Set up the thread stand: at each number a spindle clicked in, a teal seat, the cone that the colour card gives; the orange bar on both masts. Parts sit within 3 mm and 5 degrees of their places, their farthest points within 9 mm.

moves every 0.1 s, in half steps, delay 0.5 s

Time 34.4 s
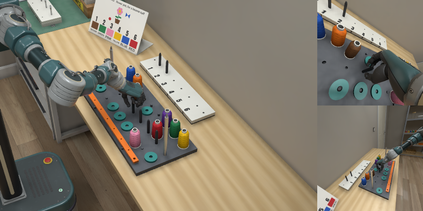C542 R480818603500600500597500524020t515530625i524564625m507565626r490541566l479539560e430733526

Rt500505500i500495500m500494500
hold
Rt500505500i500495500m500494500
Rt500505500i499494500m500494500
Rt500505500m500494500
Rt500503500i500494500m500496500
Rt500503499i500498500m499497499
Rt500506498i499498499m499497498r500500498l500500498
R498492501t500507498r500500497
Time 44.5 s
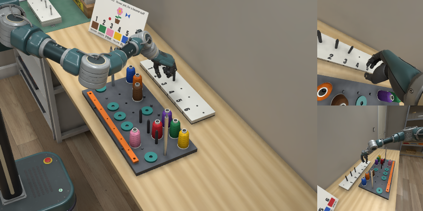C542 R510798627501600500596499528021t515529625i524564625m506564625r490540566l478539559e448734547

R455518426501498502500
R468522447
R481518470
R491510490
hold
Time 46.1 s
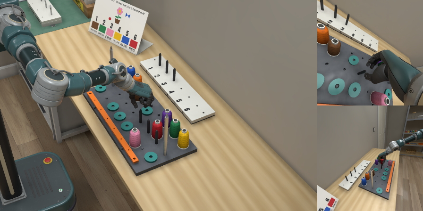C542 R489806588500600500595500532021t515529625i524564625m506564625r490540566l478539559e419726518

hold
R498498501
hold
hold
Rt500506499i500495500m500496500
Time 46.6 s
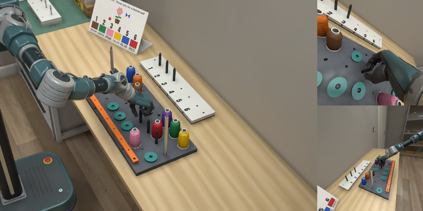C542 R489817588500600500595500532021t515529625i524564625m506564625r490540566l478539559e423729520

hold
Rt500506500i500495500m500496500
Rt500504500i500495500m500495500
Rt500503500i500495500
Rt500504500i500494500m500495500
Rt500499500i500499500m500495500
Rm500495500
Rt500502499i499499499m500497500
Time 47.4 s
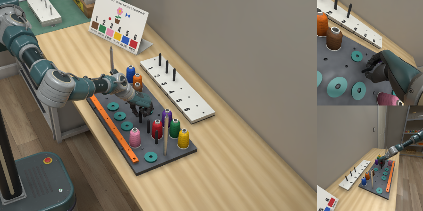C542 R489818588500600500595500532011t515534624i524560625m506561625r490540566l478539559e423729520

Rt500508498i499495499m500500499r500500499l501500499
R496492501r500500497l501500498
R496476501l501500497
R505456511t501505499m500498499r500500497
R521442529500498500500r500501498l500501498
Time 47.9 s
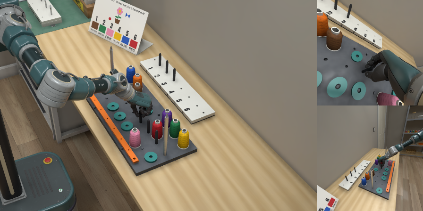C542 R489817588500600500595500532006t515534625i524556626m506554626r490540566l478539559e423729520

R539446553
R555462573498496501500e559510545
R565476585499496498500
R568484588499496498500
R563492588500496500500
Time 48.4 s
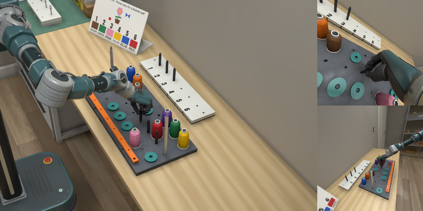C542 R489813588500600500595500532004t514536624i524555626m506555625r490540563l479539557e422728520

R566494589499496498500
R566498589499496498500e559512587
R566500589499496498500
R565502587499496498500
R565506585501496498500
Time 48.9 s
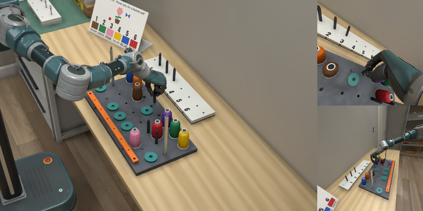C542 R505804607500600500594500535004t514536625i524555626m506555625r490541562l479540555e437731532

R555514571501496498500t503506498r499500499l500500499
R536520552
R519518530
hold
hold
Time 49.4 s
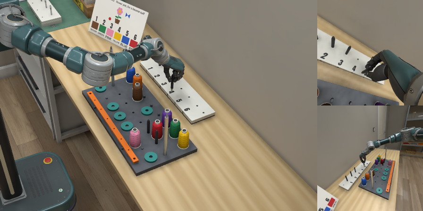C542 R523804631499600499592501539004t514536625i524555626m506555625r490541562l479540555e452736557

hold
hold
hold
Rt501505499i499495498
hold
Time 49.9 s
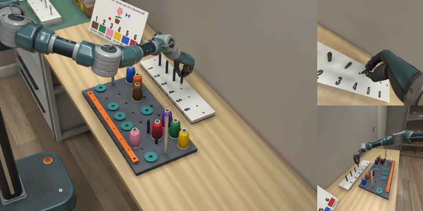C542 R533808644500600500591500541004t516536624i524556626m506555625r490541561l478540555e457739572

hold
R495512504502500499500
R493524506505500496500e499510504
R497524503
R502514499
R501512498
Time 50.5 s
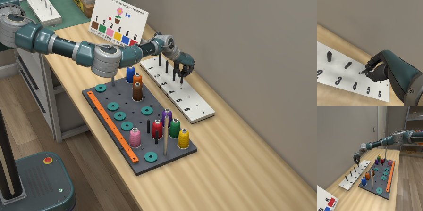C542 R533808643500600500591500540004t515536625i524555626m506554625r490541561l478540555e457740572

R499512498
R495516497
R493520498
R493516498m500501500
hold
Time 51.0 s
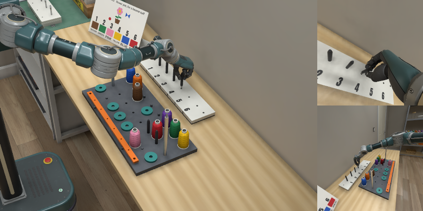C542 R533812644502600502591498540004t515535625i524555626m506554625r490541561l478540555e456741573

hold
hold
hold
R496494499
R496484499
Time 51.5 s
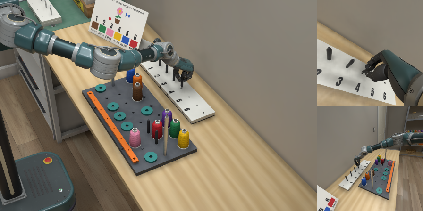C542 R533815644502600503591497540003t515536625i524554626m506554624r490541561l478540555e456743573

R496476501
R496472501
R496480499
hold
hold
hold
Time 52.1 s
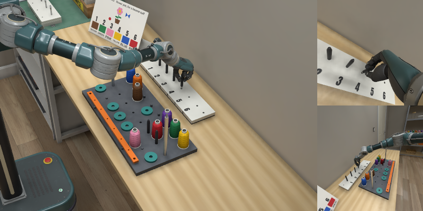C542 R533814643502600502591498540004t515536625i524554626m506555625r490541561l478540555e456742572

hold
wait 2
R492510502
R490522503
R494522502
R500514500
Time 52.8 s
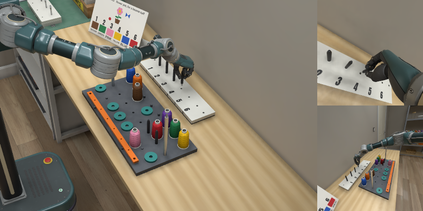C542 R533810643502600502591498540004t515536625i524555626m506555625r490541561l478540555e456741571

R502512499
R499512498
R498512501
R496512501
hold
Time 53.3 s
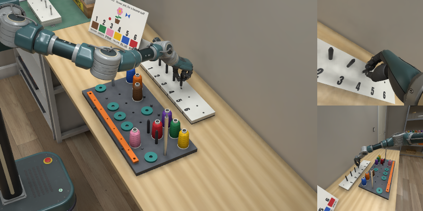C542 R532814644502600502591498541004t515536625i524555626m506555625r490541561l478540555e456742572

R494500502
hold
hold
hold
Rt501503499i499498499
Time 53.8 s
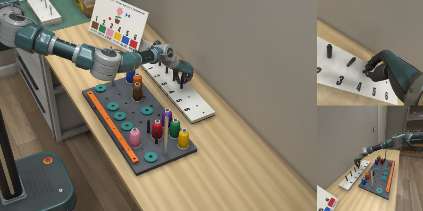C542 R533818643501600502591498540004t515536625i524554626m506555625r490541561l478540555e456744573

Rt500499500i500499500
Ri500501500m500501500
Rt500498500i500502500m500502500
Rt500498500i500503500m500503500
Rt500497500i500503500m500504500
Rt500495500i500508500m500507501r500500502l500500502
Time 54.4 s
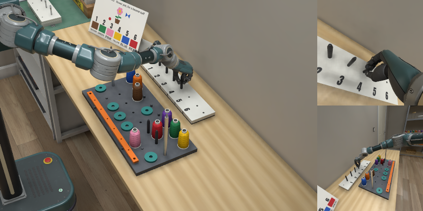C542 R532818643502600502591498540004t515536625i524555626m506555625r490541561l478540555e456744573

hold
R498496501i499505500r500500504
Rr500500502l500500502
Rr500500502
Rr500500502
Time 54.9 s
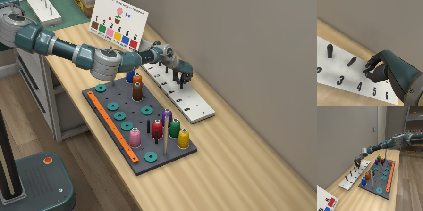C542 R532818643502600502591498540010t515533625i524558626m506558625r490541561l478540555e456744573

R496496501
R496492501l501499501
R496478501
R498456501498500501500e505476496
R503444503497500503500l500500501e507470504
R508448506497500503500e508476512
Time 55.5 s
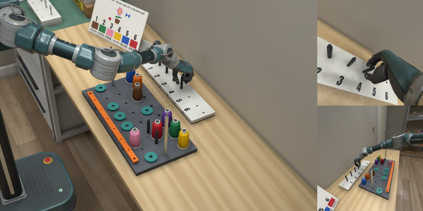C542 R533818643502600502591498540020t515529625i523564626m506564626r490540565l478540558e456744573

R514464511496500501500
R516480512
R513496509
R505510503
R496522501
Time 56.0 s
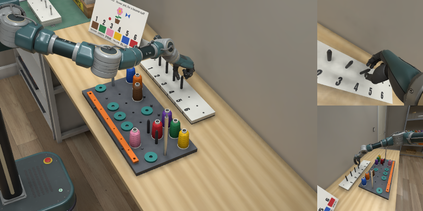C542 R533810644501600501591499541020t515529625i523564626m506564626r490540566l478539559e457740572

R494528500
R493532498
R493544496
R493548496
hold
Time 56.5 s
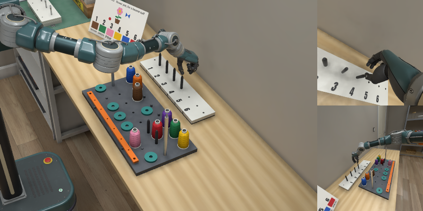C542 R537806646500600500591500541020t515529625i523564626m506564626r490540566l478539560e458739577

hold
Rt503497502
Rt504497502
hold
Rt504497503
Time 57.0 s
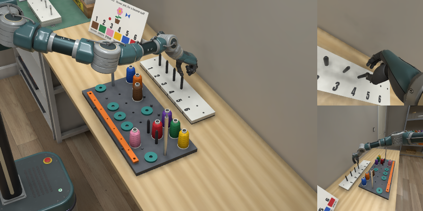C542 R536808646501600501591499541019t513531623i523564626m506564626r490540566l478539560e458741578

Rt505496503
hold
R497536497
R497516497t505496502
R489490484500496500500
R477462463499488498500e494472437
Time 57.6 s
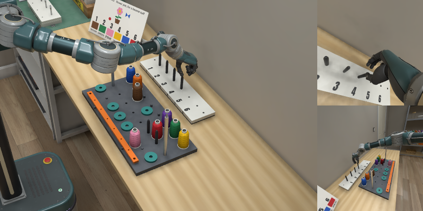C542 R536808646500600500591500540019t513530623i523564626m506564626r490540566l478539560e458741579

R462444440501480498500
R449452419502472499500t498501499
R446476410502466499500t497502499
R452490414502464499500
R454494422501462502500t498501499
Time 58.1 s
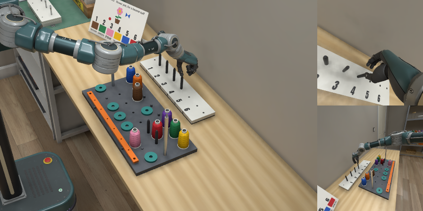C542 R536807645499600499591501542020t517529626i523564626m506564626r490540566l478539560e457740576

R455498426501462502500t499501499
R458498427500464500500
R457500425500464500500
R457500425501462502500
R457502425501462502500
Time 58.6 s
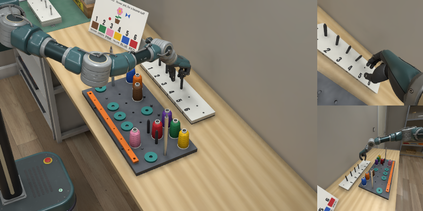C542 R525799624501600500577499564021t516528625i523564626m506564626r490540566l478539560e449734550

R456502423500464500500
R454504422500464500500
R453508418500464500500
R451512412500466500500
R456516421500472500500
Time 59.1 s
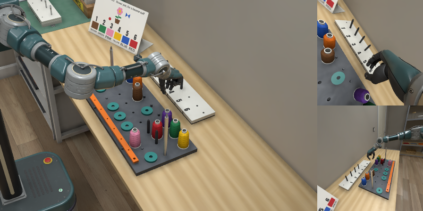C542 R514799604500600500551500586020t515529624i523564626m506564626r490540566l478539560e438733534

R467522443500480500500
R481520470498488501500
R493510490
hold
R496498501
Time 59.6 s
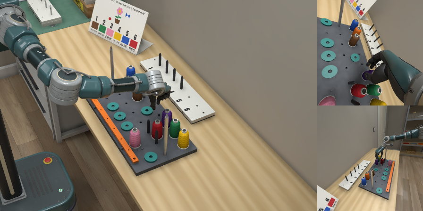C542 R502801581500600500520500598020t515529624i523564626m506564626r490540566l478539560e428731524

hold
hold
hold
R494510502
R492524502
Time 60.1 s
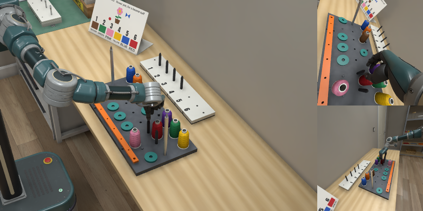C542 R498804573500600500510500599020t515529624i523564626m506564626r490540566l478539560e426730522

R492538502
R496544501
R496540501500500500500e516510512
R498528501
R498512501
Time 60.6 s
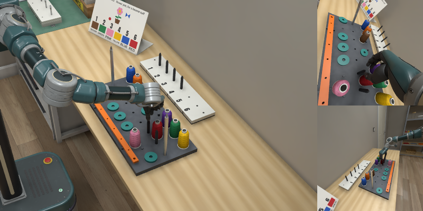C542 R497806573500600500510500599020t515529624i523564626m506564626r490540566l478539560e425730522

hold
hold
hold
hold
R499500502t500505500i500494500m500494500
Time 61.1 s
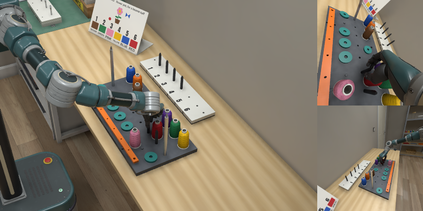C542 R497816573500600500510500599020t515529624i523564626m506564626r490540566l478539560e428732524

hold
Ri500493499m500494499
Rt500504500i500493499m500494499
Rt500504500i500494500m500494500
Rt500502500
Ri500500499m500499499
Rt500506498i499499499m500499498r500500498l501500498
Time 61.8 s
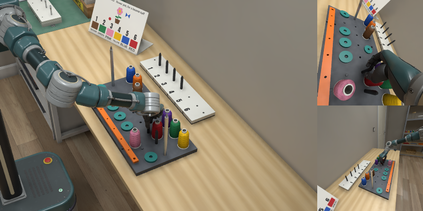C542 R497816573500600500510500599012t515533624i524560626m506560626r490540566l478539560e428733525

R496490501r500500497
R496474501t500507498i500497499m500497499l501500497
R498460515500504500500t500505499i500496499m500496499r500500497
R498452542500512500500
R502458570500522500500r500501498l500501498
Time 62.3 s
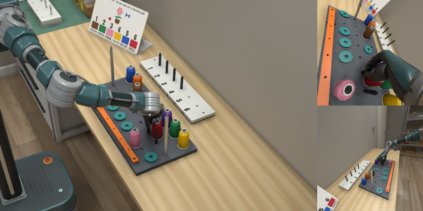C542 R497816573500600500511500599006t515534625i524554626m506555626r490540566l478539560e428733525

R504474591500530500500
R508488598500534500500
R515492594500536500500
R525492584500536500500
R531492576500536500500
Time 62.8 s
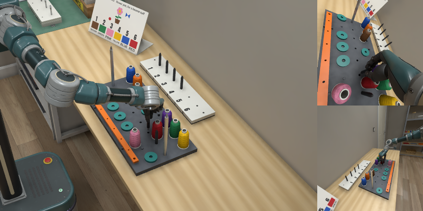C542 R497809577500600500515500599005t515535625i524554625m507555626r490540562l479540556e427731523

R537492570499536498500
R543490567499538498500e541506546
R550490562500538500500e543504552
R556492556500538500500e545508560
R565494550499536498500e541508561
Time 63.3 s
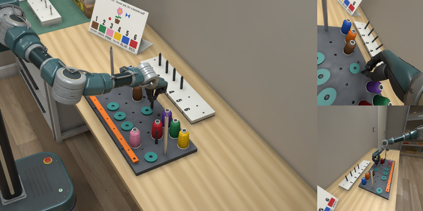C542 R501805601500600500544500590005t515535625i524554625m507555626r490541561l479541555e433733529

R574492545499536498500t501506498r500500499
R581494541499536498500
R588496537499534498500
R579508527499528498500
R553520516499520498500
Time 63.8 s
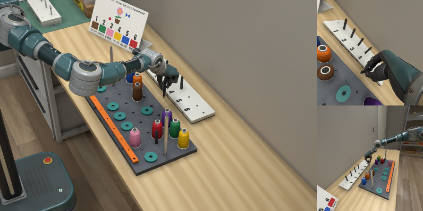C542 R515803618499600500571501570005t515535625i524554625m507555626r490541561l479541555e444735542

R525522507499510498500
R506512500
hold
R498498499
hold
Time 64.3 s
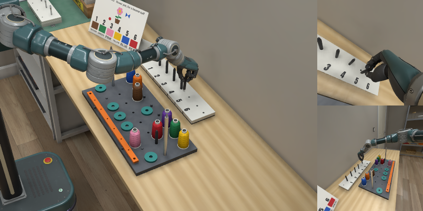C542 R537803628499600500589501545004t515535624i524554625m507555626r490541561l479541555e454738563

hold
hold
hold
R496510501
R497522503500502500500
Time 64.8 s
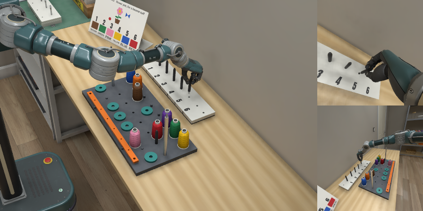C542 R541806629500600500591500541004t515535624i524554625m507555626r490541561l479541555e455740567

R499524502
R500516500
R499512498
R498512499e500502508
R494512500
R494510502
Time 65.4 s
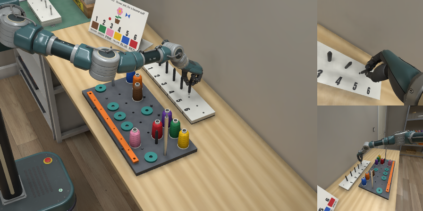C542 R541809629500600500591500540004t515535624i524554625m507555626r490541561l479541555e455741568

R494506502
hold
hold
Rt502506499m499496498
hold
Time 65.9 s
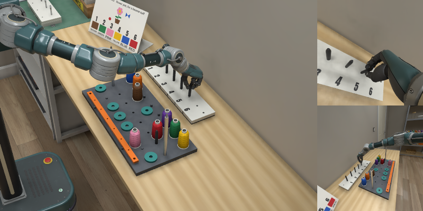C542 R541813629500600500592500540004t515535624i524554625m507555626r490541561l479541555e456742570

hold
Rt500503499i499499499m500498499
Rt499500500i500499500m501501501
Rt499499500i500501500m501502501
R496496501t499498500i500501500m500503500
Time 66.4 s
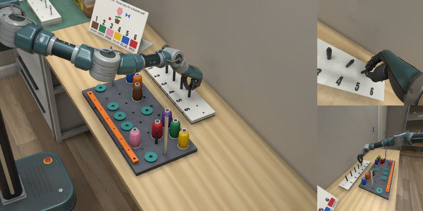C542 R541814629500600500592500540004t516535624i524554625m506555626r490541561l479541555e455742570

Rt500497500i500502500
Ri500503500m500503500
Rt500494500i500508500m500508500r500500502l500500502
Rt499497500m500507500l500499503
Rl501498503
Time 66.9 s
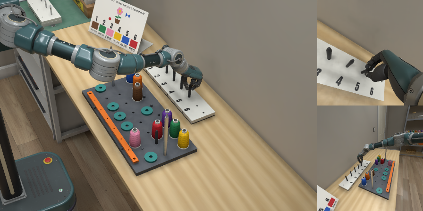C542 R541814629500600500592500540006t516534625i524555626m507556626r490541561l479541555e455742570

Rr500500502l501499503
Rr500500502l500500502
Rr500500502
R496496501r500500502
R496492501
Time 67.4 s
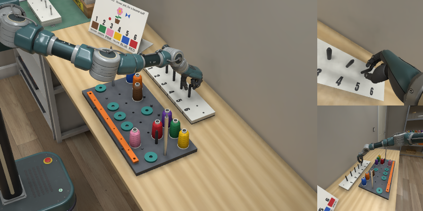C542 R541814629500600500592500540019t516529625i524562626m506563626r490541562l478540556e455742570

R496484501
R496476499
R501466502
R508460506
R514468511
R516480512
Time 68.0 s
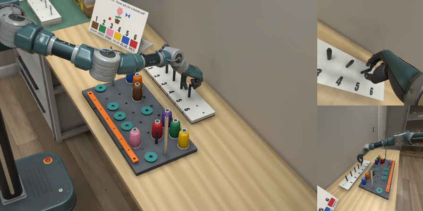C542 R541813629500600500592500540020t515529625i524564626m506565626r490541566l478539559e456742570

R511496507
R503510503
R496520501
R494528500
R494532500
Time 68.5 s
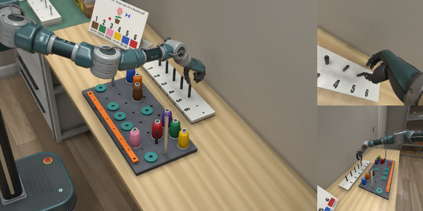C542 R543805630500600500592500540020t515529625i524564626m506565626r490541566l478539559e456739570

R491544497t501499500
R493548498t501499500
Rt502500500
Rt503499501
hold
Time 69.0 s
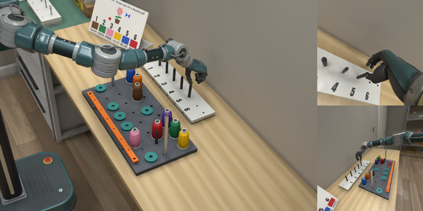C542 R545808631500600500592499540018t514531624i524564626m506565626r490541566l478539559e457741574

R497546497t504499502
Rt505499502
hold
Rt505499502
Rt505499502
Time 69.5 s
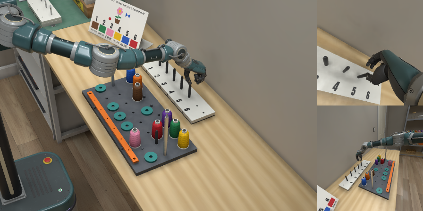C542 R544808631500600500592500540020t513530623i524564626m506565626r490541566l478539559e457742575

R498536499t506499502
R496518499
R491492490t506498502e497484470
R479462473499506498500
R466442449501512498500
R451446427501518498500t497500499
R445464412502522499500t496501499
R444480410501524502500t496501499
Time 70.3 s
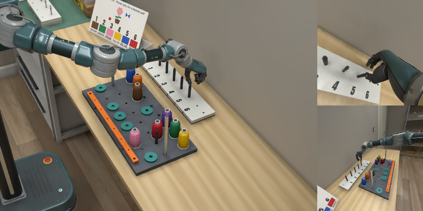C542 R544808630499600500592501540019t515530625i524564626m506565626r490541566l478539559e457742575

R447486411501526502500
R447490411500530500500
R446492410498530501500
R446494410499530502500
R448494409501530502500
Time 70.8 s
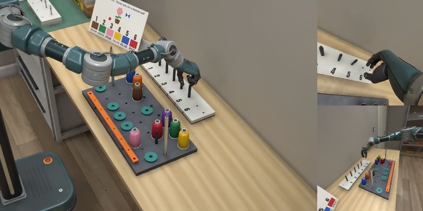C542 R534797613501600500597499526020t517529625i524564626m506565626r490541566l478539559e451734553

R448496409500528500500
R448498409498526501500
R446502410499526502500
R450510417501522502500
R455524424500518500500
